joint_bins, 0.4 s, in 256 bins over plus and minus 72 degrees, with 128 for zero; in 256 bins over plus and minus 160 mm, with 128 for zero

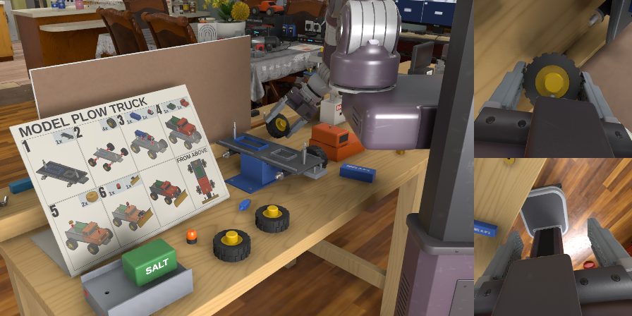R joints -13 15 16 130 0 19 13, 326 -127 1019, 0 0 -100, 0 -100 0, 94. L joints -1 40 67 44 117 -48 60, 478 328 874, 4 66 -75, -14 74 65, 75. Torso joints 794. Base. Camera -801 406 1329, 91 4 -40, 4 -100 -2

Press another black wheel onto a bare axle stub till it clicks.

128 128 128 128 128 128 128 255 128 133 127 121 134 119 150 176 128 128 128 128
